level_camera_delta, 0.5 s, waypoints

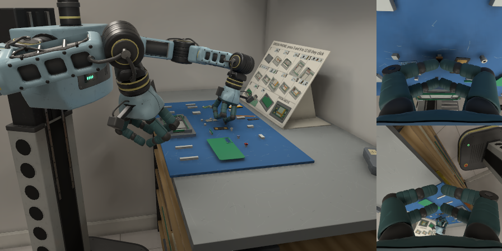R -80 262 637, 15 94 31, -91 0 42, 4, tips 19 -10 109, 19 10 109, -19 9 109, -19 -10 109. L 107 383 1112, -33 94 -7, 20 0 -98, 0, tips 19 8 109, 19 -8 109, -19 -6 108, -19 6 108. Base. Camera 401, 0 33 94, 100 1 0

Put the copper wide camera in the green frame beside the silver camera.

R500500501501500500501i500501500m500500500r500501500 L500490501500500500499t500498499i500503497m500501500r500498499 B500500500
